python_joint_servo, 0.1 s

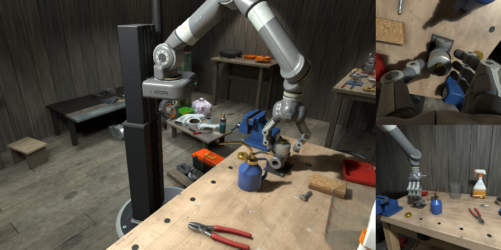R joints 9 43 -20 94 4 55 138, 600 -236 107, 0 1 -100, -99 16 1, 68, tips 0 -46 176, 30 43 178, 0 45 178, -30 44 178. Torso joints 862. Camera 501 -1148 558, -26 87 -41, 96 29 1
arm.servo_j([0.161, 0.748, -0.346, 1.635, 0.071, 0.959, 2.400])
arm.gripper.move(0.068)
arm.move_thumb(0.000, -0.046, 0.176)
arm.move_index(0.030, 0.043, 0.178)
arm.move_middle(0.000, 0.045, 0.178)
arm.move_ring(-0.030, 0.044, 0.178)
torso.move(0.862)

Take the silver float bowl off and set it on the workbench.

arm.servo_j([0.093, 0.765, -0.442, 1.643, 0.155, 0.965, 2.772])
arm.gripper.move(0.067)
arm.move_thumb(0.000, -0.047, 0.176)
arm.move_middle(0.000, 0.044, 0.178)
arm.move_ring(-0.030, 0.043, 0.178)
